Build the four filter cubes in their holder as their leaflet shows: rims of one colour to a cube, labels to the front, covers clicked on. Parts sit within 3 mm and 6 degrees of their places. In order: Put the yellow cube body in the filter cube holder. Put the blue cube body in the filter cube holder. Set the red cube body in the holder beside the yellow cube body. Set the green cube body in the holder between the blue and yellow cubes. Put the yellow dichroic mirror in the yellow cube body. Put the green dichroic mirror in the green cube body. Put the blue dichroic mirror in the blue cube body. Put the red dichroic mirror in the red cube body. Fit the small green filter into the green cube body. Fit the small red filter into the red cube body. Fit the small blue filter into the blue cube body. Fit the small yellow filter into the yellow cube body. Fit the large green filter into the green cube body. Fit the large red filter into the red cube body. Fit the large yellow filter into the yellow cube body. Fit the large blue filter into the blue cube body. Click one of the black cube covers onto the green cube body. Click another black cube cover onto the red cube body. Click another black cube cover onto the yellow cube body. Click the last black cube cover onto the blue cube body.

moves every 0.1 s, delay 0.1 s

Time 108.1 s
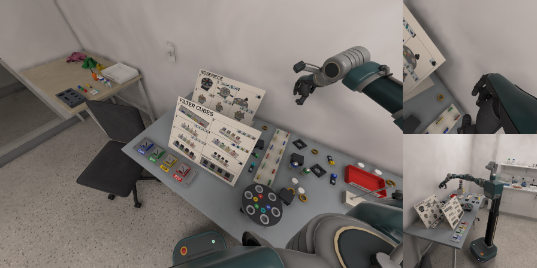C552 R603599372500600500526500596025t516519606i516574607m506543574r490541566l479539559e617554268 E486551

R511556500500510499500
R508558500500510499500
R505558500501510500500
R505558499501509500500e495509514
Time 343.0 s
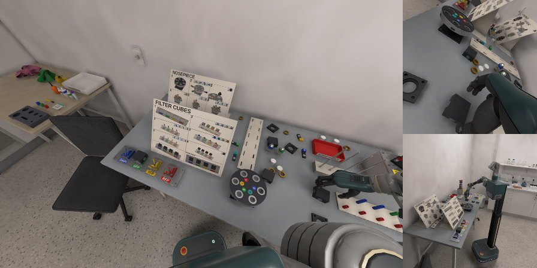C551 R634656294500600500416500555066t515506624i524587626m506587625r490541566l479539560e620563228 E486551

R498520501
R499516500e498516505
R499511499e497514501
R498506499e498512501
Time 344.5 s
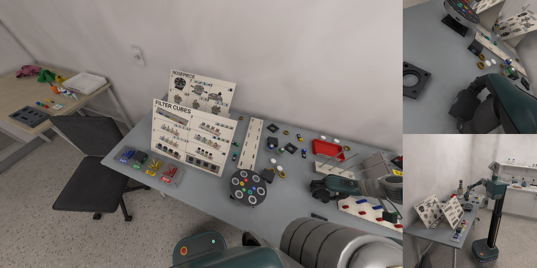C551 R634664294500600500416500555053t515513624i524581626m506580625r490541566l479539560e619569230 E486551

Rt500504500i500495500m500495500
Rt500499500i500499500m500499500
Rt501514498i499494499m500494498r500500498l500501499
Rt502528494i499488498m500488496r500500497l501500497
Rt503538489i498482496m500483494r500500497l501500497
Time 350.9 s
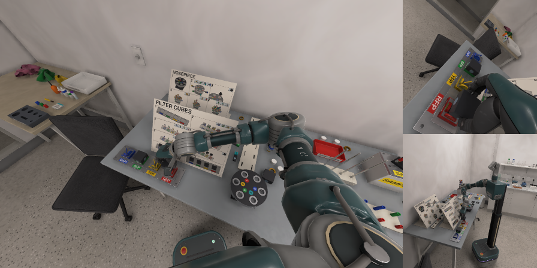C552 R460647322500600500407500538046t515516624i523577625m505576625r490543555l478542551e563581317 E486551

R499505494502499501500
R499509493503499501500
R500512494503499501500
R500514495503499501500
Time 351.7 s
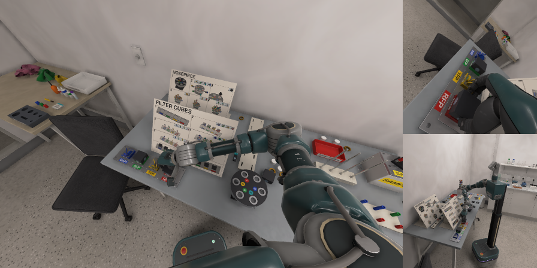C552 R460656320497600507407495536046t515516624i523577625m505576625r490543555l478542551e564589314 E486551

R499506499
R499504498
hold
hold
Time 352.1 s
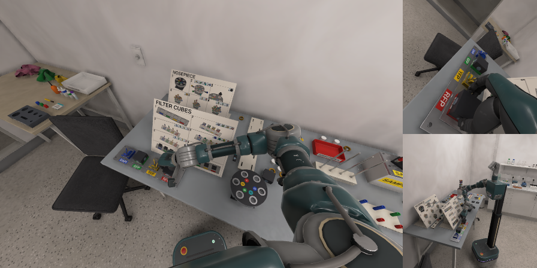C552 R460657320497600507407495536046t515516624i523577625m505576625r490543555l478542551e564590314 E486551

R499502499
R499500500
R498500502
R498501502
R498501502498500499500
R499501501496500499500
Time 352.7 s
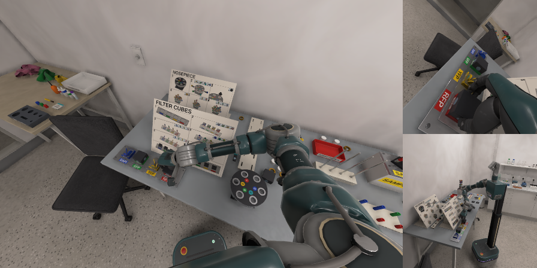C552 R460657321498600507407495536046t515516624i523577625m505576625r490543555l478542551e563589314 E486551

R499501500495501498500
R500502499496500498500
R500505498497500498500
R500508498
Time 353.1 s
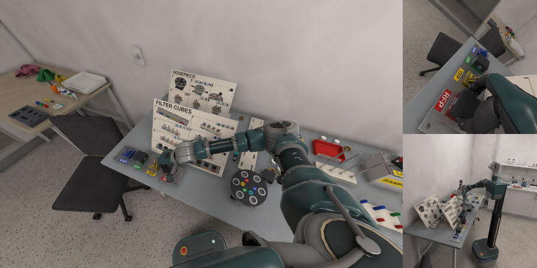C552 R460658321500600501407500536046t515516624i523577625m505576625r490543555l478542551e562588315 E486551

R500511498
R500513497
R501514498
R501514498
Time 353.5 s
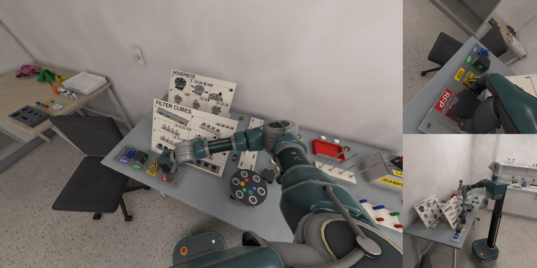C551 R459659322500600500407500536046t515516624i523576625m505576625r490543555l478542551e560588316 E486551

R501514498
hold
R501510498
R501506497e501499500
R501503497
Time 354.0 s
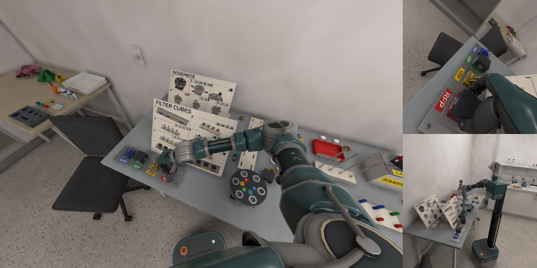C551 R459659322500600500407500536046t515515624i523576625m505576625r490543555l478542551e560588316 E486551

R501501497
hold
hold
R500499498500500500500
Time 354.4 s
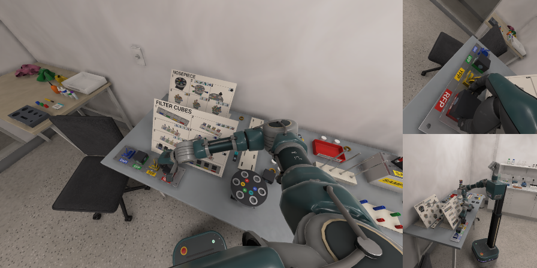C552 R460658321500600500407500536046t515515624i523576625m505576625r490543555l478542551e561587316 E486551

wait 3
Rt503533491i499483496m500484495
Rt501514498i500493499m500493498
Rt500499500i500501500m500500501
Rt500499500m500501500
Rt500499500i500502500m500502500
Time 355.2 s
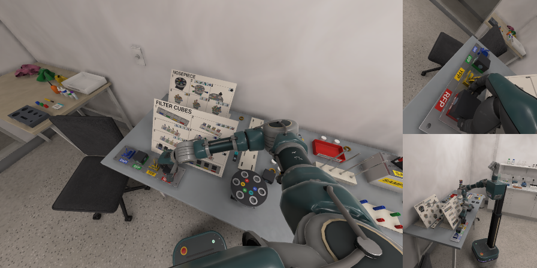C552 R460658321500600500407500536049t515513624i523578625m505577626r490543555l478542551e561587316 E486551

Rt500499500i500502500m500502500
R499500499t500496500i500504500m500504500
Rt500492500i500509500m500509500r500499502l500499501
Ri500507500m500507500r500498506l500498503
Rt500497500m501504500r500499504l501498505
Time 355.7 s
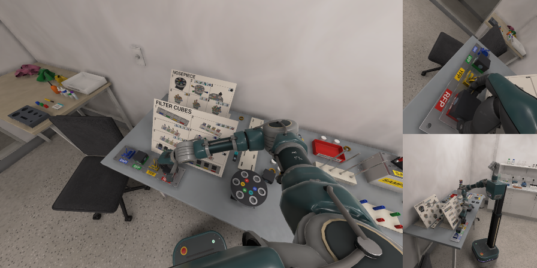C552 R460658321500600500407500536063t515507625i523585626m505585626r490542557l478542551e561587316 E486551

R499499499r500499507l501499503
R500491498t500501500l501498503
R500479498r500499505l501498503
R501464498r500500502
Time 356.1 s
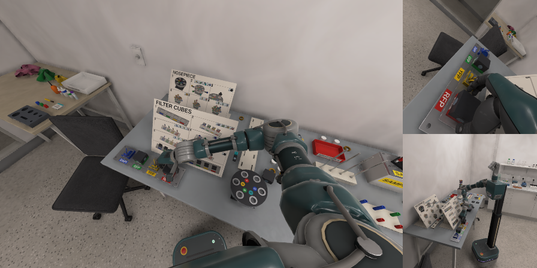C552 R460656321500600500407500536066t515506625i523587625m506587626r490540564l478539556e562586316 E486551

R501452499501499499500
R504445499l500501501e509468508
R507443498502498499500e511464507
R513443497l500501501e516464503
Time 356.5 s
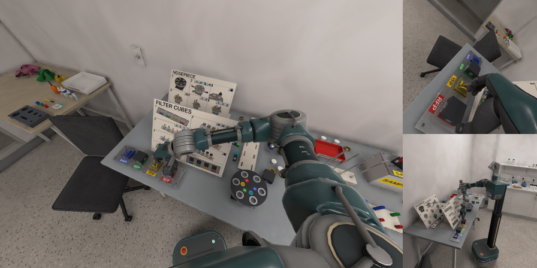C552 R461637321501600501406500535066t515506625i523587625m506587626r490540566l479539558e565574319 E486551

R519445497501499499500l500500501e522464499
R529451496501499499500
R538460496501498499500
R548473495501498499500
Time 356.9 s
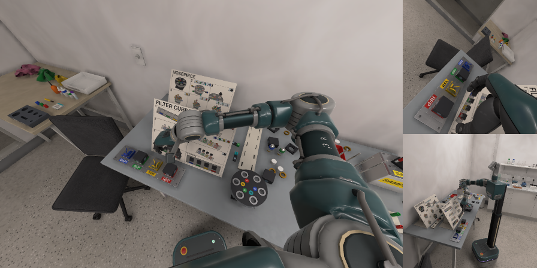C552 R471617320501600504406500533066t515506625i523587625m506587626r490540566l478539559e577561316 E486551

R554486495
R558495495501499499500
R558499497501499499500
R558500500501498499500
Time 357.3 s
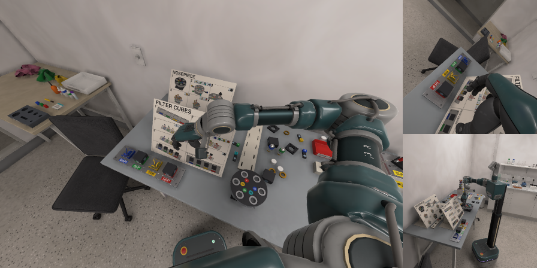C552 R492611319502600505405500532066t515506625i523587625m506587626r490540566l478539559e598558300 E486551

R558501502501498499500
R558501504
R558500506501499499500
R557500510501499498500
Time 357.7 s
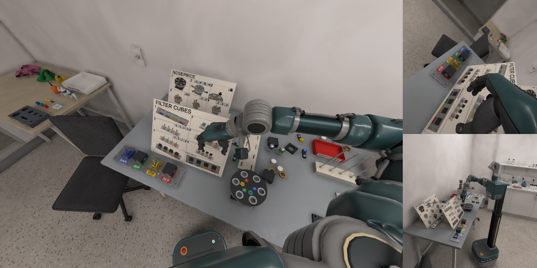C552 R515611320502600507405500530066t515506625i523587625m506587626r490540566l478539559e614556278 E486551

R556500512501498499500
R556500514501498499500
R556500516
R554500518501499499500
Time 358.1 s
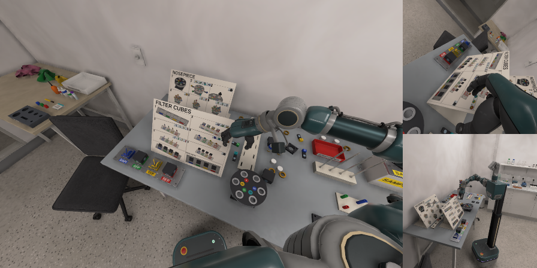C551 R538611326502600509404500528066t515506625i523587625m506587626r490540566l478539559e620554261 E486551

R553500521502498499500e505500482
R552499524e503502489
R552499525501498499500e502502497
R550499527501498499500e500500504
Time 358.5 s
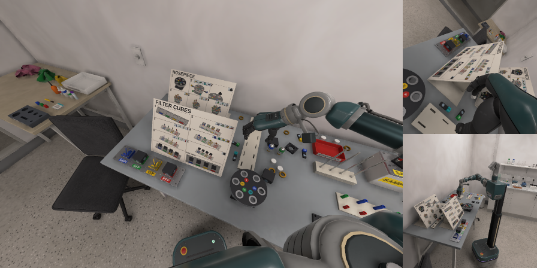C551 R559610335502599511403499526066t515506625i523587625m506587626r490540566l478539559e620553257 E486551

R548500529e498500510
R547500531502499499500e497501516
R546500533
R545503533502499498500
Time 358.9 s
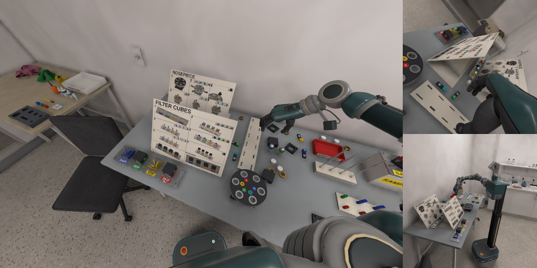C551 R579611347502599513403499524066t515506625i523587625m506587626r490540566l478539559e619554262 E486551

R543510533
R538522530502498499500
R532534525
R524546517502498499500e488507531
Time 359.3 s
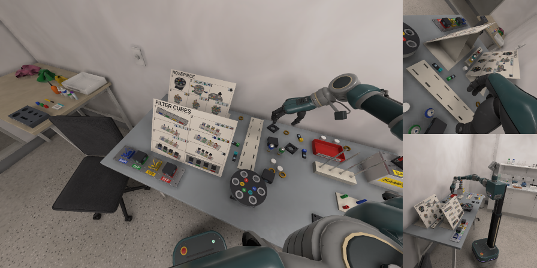C552 R596617361503599515402499522066t515506625i523587625m506587626r490540566l478539559e615556274 E486551

R516552511e486511528
R509553506502499499500
R503554501501499499500
R501545499
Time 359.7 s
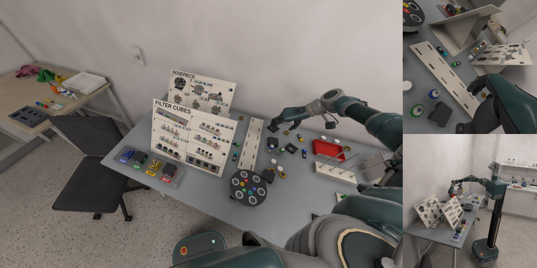C552 R603638366503599516402500521066t515506625i523587625m506587626r490540566l478539559e610561283 E486551

R499535499
R499520498
R498508498501500500500
hold
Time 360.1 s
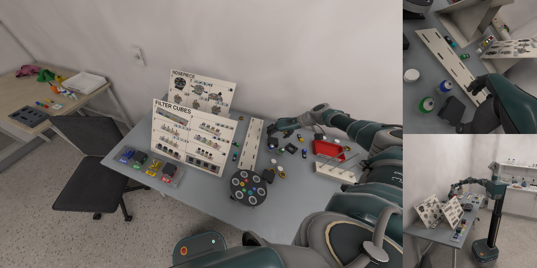C552 R603651366503599516402500520066t515506625i523587625m506587626r490540566l478539559e608566286 E486551

hold
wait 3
R498498499
hold
hold
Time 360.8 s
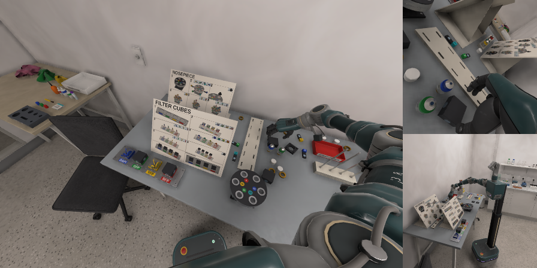C552 R603650366503598517402500520066t515506625i523587625m506587626r490540566l478539559e608566286 E486551

hold
R500507499500502499500
R501516500500504499500
R501523500500504500500e491520507
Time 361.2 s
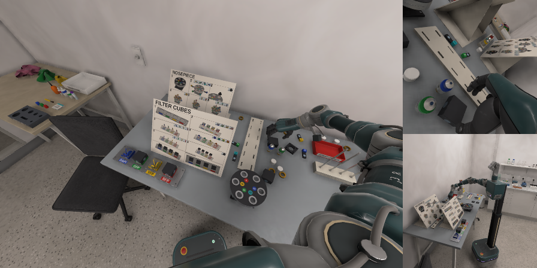C552 R603653366504599517403501523066t515506625i523587625m506587626r490540566l478539559e607567287 E486551

R500523500e490523506
R499521498500501500500e490521506
R499516498e491516506
R499510498e493512504
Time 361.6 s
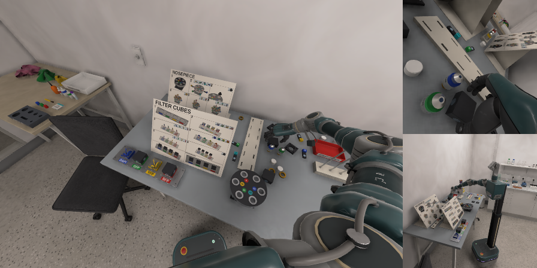C552 R604662367505599517403500525066t515506625i523587625m506587626r490540566l478539559e604574289 E486551

R499506498e494510503
R499502498
hold
hold
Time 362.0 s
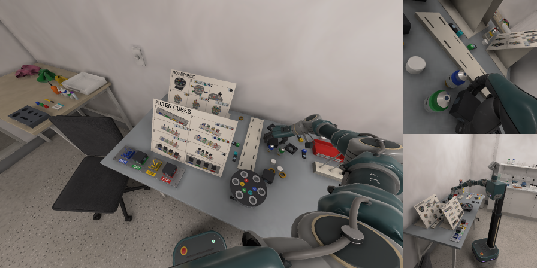C552 R604664367505598517403500525066t515506625i523587625m506587626r490540566l478539559e603576289 E486551

hold
Rt500504500i500495500m500495500
hold
Rt500504500m500495500
Rt500504500i500495500m500495500
Rt500504500i500495500m500494500
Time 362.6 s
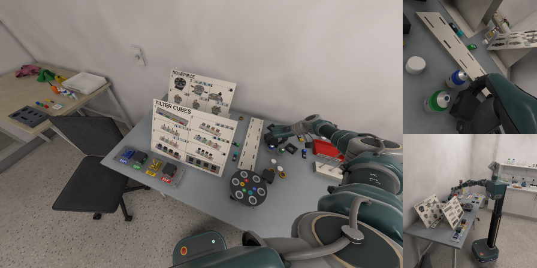C552 R604664367505598517403500525057t515510625i523582625m506581626r490540566l478539559e603576289 E486551

Rt500504500i500495500m500494500
Rt500504500i500495500m500494500
Rt500499500i500495500m500500499
Rt500507499i500497499m500496498
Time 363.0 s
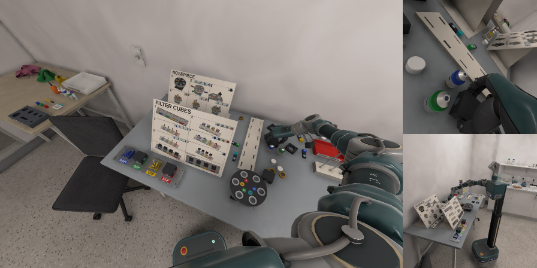C552 R604664367505598517403500525049t515512625i523577626m506576626r490540566l478539559e603576289 E486551

Rt501522497i499492499m500490497r500500498l501501498
Rt503536491i499486497m499484495r500500497
Rt503538489i498483496m499482494r500500497l501501497
Rt503538489i498480495m499480494r500500497
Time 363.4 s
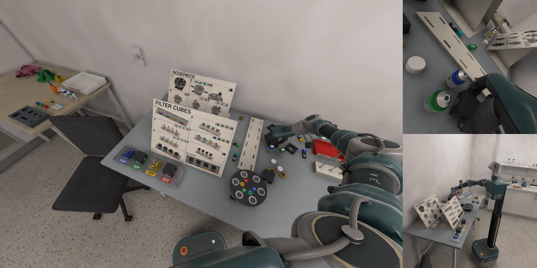C552 R604664367505598517403500525046t515515624i524576625m506576625r490540564l479540557e603576289 E486551

Rr500500497l500500498
Rr500500497l500500498
Rr500500497l500500498
hold
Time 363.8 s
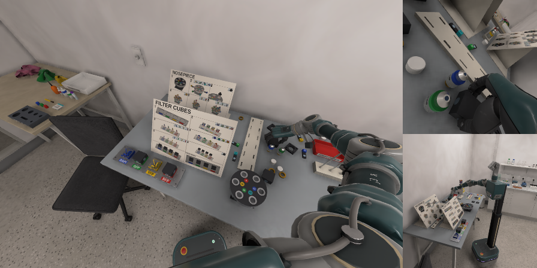C552 R604664367505598517403500525046t515515624i523576625m506575625r490540560l479540554e603576289 E486551

R499497498r500501497l500501498
R499487498
R499473498
R499457498r500501499l500501498
